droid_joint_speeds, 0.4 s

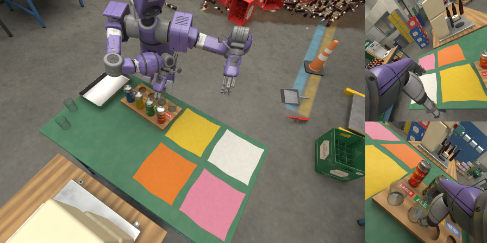R joints 110 -11 -101 115 -121 113 -39, 318 123 94, 0 0 -100, 95 -30 0, 45, tips 15 15 124, 24 75 125, 6 73 125, -10 42 56. L joints 17 77 58 112 86 -104 12, 358 459 339, 0 0 -100, -100 0 0, 96, tips 15 12 123, 21 -106 124, 4 -106 125, -13 -107 122. Torso joints 443. Base. Camera 1061 329 1035, -53 -4 -85, -18 98 6

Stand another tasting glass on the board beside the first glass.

[-0.16, 0.02, 0.02, -0.02, -0.16, 0.09, -0.08, 0.69, 0.000, 0.000, 0.000, 0.000, 0.000, 0.000, 0.000, 0.000, 0.000, 0.000, 0.000, 0.000, 0.00, 0.00, 0.00, 0.00, 0.00, 0.00, 0.00, 0.00, 0.000, 0.000, 0.000, 0.000, 0.000, 0.000, 0.000, 0.000, 0.000, 0.000, 0.000, 0.000, 0.001, 0.000, 0.000, 0.000]
